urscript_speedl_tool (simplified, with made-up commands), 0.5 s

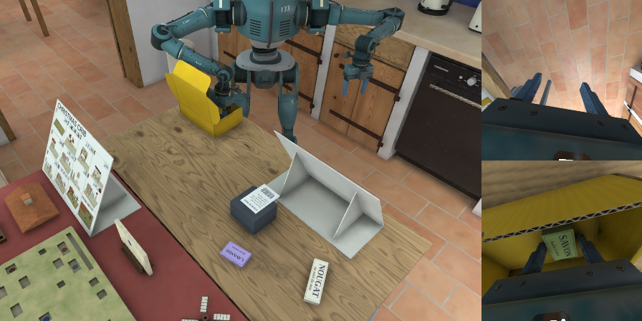R -101 993 1306, -19 96 -18, 69 -1 -73, 62. L 482 853 1312, 0 100 -7, 97 2 25, 75. Base. Camera 1816, 0 69 72, 100 0 0

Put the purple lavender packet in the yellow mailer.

right: speedl(in_tool([-0.003, 0.002, -0.138, 0.00, 0.00, 0.00]), a=5)
right: rq_move(111)
left: speedl(in_tool([0.000, 0.000, 0.000, 0.00, 0.00, 0.00]), a=5)
left: rq_move(81)
set_base([0.000, 0.000, 0.000])
